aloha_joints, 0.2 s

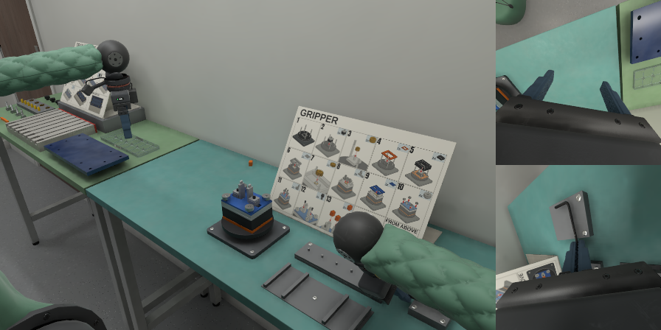R joints 68 64 -83 129 -138 98 172, 654 -362 879, 39 -41 -82, -84 19 -50, 3. L joints 103 63 -98 98 96 -92 -11, 785 459 1064, 0 0 -100, 71 71 0, 88. Torso joints 643. Camera 6 -388 1487, 77 44 -46, 47 -88 -5
[1.803, 1.102, -1.717, 1.704, 1.679, -1.610, -0.187, 0.80, 1.191, 1.121, -1.447, 2.257, -2.406, 1.718, 2.994, 0.03, 0.643]

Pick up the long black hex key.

[1.803, 1.102, -1.717, 1.704, 1.679, -1.610, -0.187, 0.80, 1.213, 1.116, -1.438, 2.257, -2.365, 1.723, 2.923, 0.00, 0.643]
